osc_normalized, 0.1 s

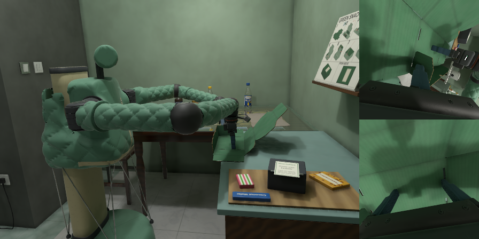R 758 71 15, 7 0 -100, -1 -100 0, 110. L 700 249 47, 13 -75 -65, 0 -65 76, 0. Base. Camera 754 -1243 463, -21 95 -23, 98 20 -6

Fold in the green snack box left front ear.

[0.000, 0.000, 0.000, 0.000, 0.000, 0.000, -1.00, -0.013, -0.084, -0.003, 0.009, 0.035, -0.048, 1.00, 0.000, 0.000, 0.000]
